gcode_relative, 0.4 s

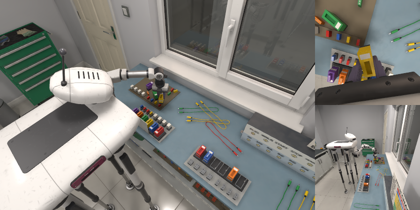R 644 96 165, 0 1 -100, 48 -87 -1, 29. Base. Camera 6 -587 1127, 43 51 -75, 67 -73 -10

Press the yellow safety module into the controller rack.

G91 G1 X-27.5 Y-113.4 Z-1.0 A0.0 B0.0 C-5.9 S0.0
